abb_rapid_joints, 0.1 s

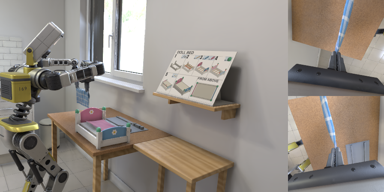R joints 104 15 -94 84 -81 84 -6, 483 -2 238, 13 8 -99, 96 -26 11, 2. L joints 106 36 -99 80 -78 86 -62, 535 185 238, 9 -8 -99, -96 25 -10, 2. Torso joints 368. Base. Camera -753 -1443 547, 80 57 -18, 59 -81 6
T_ROB_R: MoveAbsJ [104.4,15.0,-93.9,84.1,-81.4,84.4,-6.4], vmax, fine, tool0;
T_ROB_R: g_MoveTo 2.1;
T_ROB_L: MoveAbsJ [105.9,36.2,-99.0,79.8,-77.7,86.2,-62.1], vmax, fine, tool0;
T_ROB_L: g_MoveTo 2.1;
Set_torso [367.8];
Set_base [0.0,0.0,0.0];

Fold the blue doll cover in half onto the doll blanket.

T_ROB_R: MoveAbsJ [107.0,18.8,-92.4,88.5,-80.2,86.5,-8.1], vmax, fine, tool0;
T_ROB_R: g_MoveTo 0.0;
T_ROB_L: MoveAbsJ [109.0,36.7,-98.0,85.4,-77.2,87.7,-54.2], vmax, fine, tool0;
T_ROB_L: g_MoveTo 0.0;
